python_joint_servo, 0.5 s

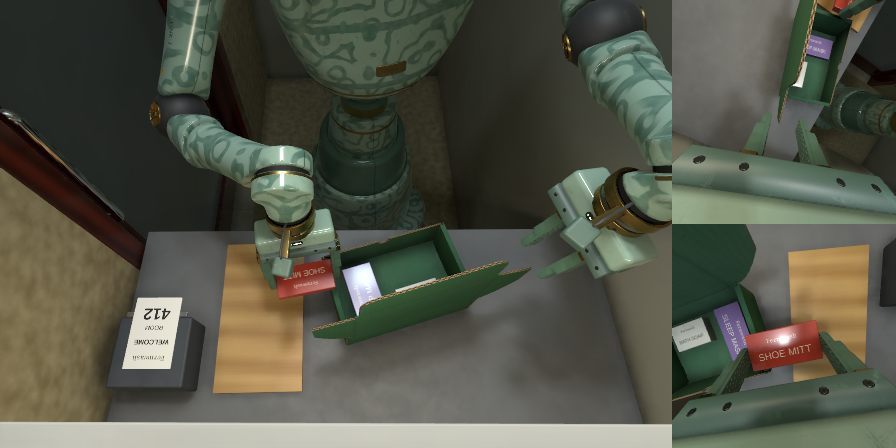R joints 28 30 -26 109 74 -126 80, 478 -254 955, 30 -3 -95, -8 -100 0, 94. L joints 71 -2 -29 53 98 -139 -3, 584 51 1090, -4 -27 -96, -100 -1 5, 35. Torso joints 414. Base. Camera 708 -246 1597, -43 9 -90, 26 96 -2
right.servo_j([0.497, 0.532, -0.458, 1.899, 1.292, -2.193, 1.402])
right.gripper.move(0.094)
left.servo_j([1.238, -0.032, -0.512, 0.919, 1.711, -2.428, -0.060])
left.gripper.move(0.035)
torso.move(0.414)
base.move(0.000, 0.000, 0.000)

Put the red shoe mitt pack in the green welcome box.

right.servo_j([0.614, 0.272, -0.660, 1.807, 1.204, -2.297, 1.546])
right.gripper.move(0.091)
left.servo_j([1.237, -0.033, -0.511, 0.917, 1.708, -2.424, -0.065])
torso.move(0.415)
